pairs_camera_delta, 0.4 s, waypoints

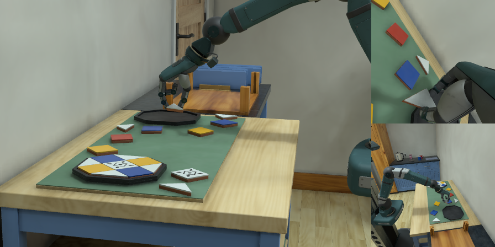R -33 -54 1723, -1 92 39, -100 -2 3, 12, tips 16 28 124, 15 66 125, 6 44 68. Camera 408, 2 -97 -22

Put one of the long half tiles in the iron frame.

position x=-14 y=-4 z=+78 rotation rx=+0.1 ry=+5.7 rz=+1.3 grip=-12 thumb thumb_x=+0 thumb_y=+4 thumb_z=-1 index index_x=+0 index_y=-4 index_z=-1 middle middle_x=+0 middle_y=+0 middle_z=+0
